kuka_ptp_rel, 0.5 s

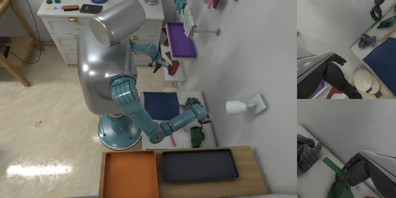R joints 28 25 -17 88 14 -69 26, 568 -308 102, 0 0 -100, 98 -18 0, 11, tips 15 32 124, 21 58 126, 4 59 125. L joints 26 26 -46 136 8 -100 45, 384 101 193, 0 0 -100, -98 18 0, 96, tips 15 12 123, 21 -106 124, 4 -106 125. Torso joints 311. Base. Camera 34 -600 1079, 19 48 -86, 97 -24 8

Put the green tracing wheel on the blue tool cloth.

R: PTP_REL {A1 0.05, A2 0.08, A3 0.09, A4 -0.28, A5 0.25, A6 0.20, A7 -0.16}
R: GRIP(0.0)
L: PTP_REL {A1 0.22, A2 -0.32, A3 -0.23, A4 -0.26, A5 -0.16, A6 -0.20, A7 -0.01}
SET_base({forward -16.2, left 41.9, turn_left 0.09})
